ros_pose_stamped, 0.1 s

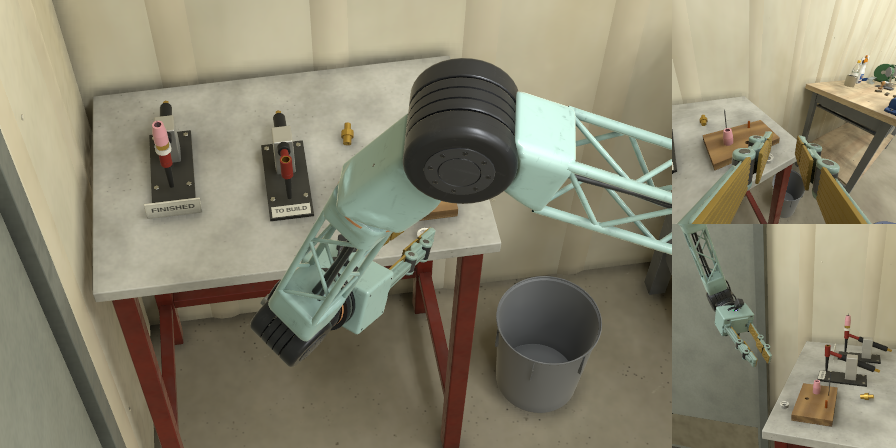R 463 585 143, 68 -62 -39, -67 -74 1, 41. Camera -609 799 1593, 61 -5 -79, -13 -99 -3
pose: {position: {x: 0.4633, y: 0.5846, z: 0.1431}, orientation: {x: 0.780, y: -0.297, z: 0.513, w: 0.201}}
gripper: {position: 0.0408}

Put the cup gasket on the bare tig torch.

pose: {position: {x: 0.4864, y: 0.5709, z: 0.1231}, orientation: {x: 0.781, y: -0.228, z: 0.557, w: 0.163}}
